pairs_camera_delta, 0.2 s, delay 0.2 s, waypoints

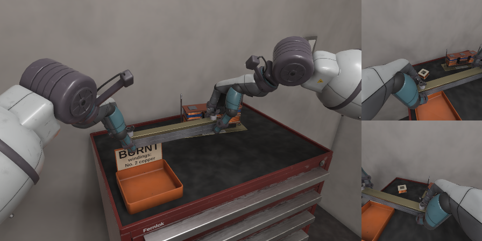R 92 9 693, -40 87 28, -38 -44 81, 9, tips 22 38 153, 23 80 155, 9 55 79. L -129 51 613, 38 72 58, 39 45 -81, 10, tips 22 -37 153, 24 -79 155, 8 -56 79. Camera 455, 0 -89 -45

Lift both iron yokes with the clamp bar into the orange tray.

R: position x=-19 y=+24 z=-28 rotation rx=+0.0 ry=+2.4 rz=+1.4 grip=-9 thumb thumb_x=+4 thumb_y=+24 thumb_z=-8 index index_x=+3 index_y=-23 index_z=-8 middle middle_x=+0 middle_y=+0 middle_z=+0 | L: position x=-18 y=+26 z=-32 rotation rx=-0.3 ry=+3.1 rz=+1.3 grip=-10 thumb thumb_x=+5 thumb_y=-27 thumb_z=-9 index index_x=+4 index_y=+28 index_z=-10 middle middle_x=+0 middle_y=+0 middle_z=+0
